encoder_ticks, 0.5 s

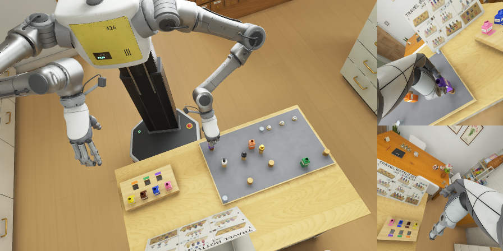R joints 99 42 -65 104 -109 94 -99, 562 11 547, 0 0 -100, 100 0 0, 104, tips 9 -10 133, 25 112 135, 7 113 135, -11 113 131. L joints -10 63 -50 127 -12 -62 88, 372 347 99, 0 0 -100, -97 -23 0, 11, tips 15 -31 134, 16 -68 135, 7 -48 69, -11 -46 61. Torso joints 874. Base. Camera 951 365 1253, -51 -9 -86, 5 99 -13
3178,2524,1310,3228,809,3117,922,104,9,-10,133,25,112,135,7,113,135,-11,113,131,1938,2766,1474,3497,1909,1340,3052,11,15,-31,134,16,-68,135,7,-48,69,-11,-46,61,874,0,0,2048

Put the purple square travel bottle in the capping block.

3178,2523,1310,3229,808,3117,923,104,9,-10,133,25,112,135,7,113,135,-11,113,131,2094,2578,1398,3484,1935,1130,2997,0,15,-45,130,19,-54,131,7,-48,69,-11,-46,61,874,0,0,2048
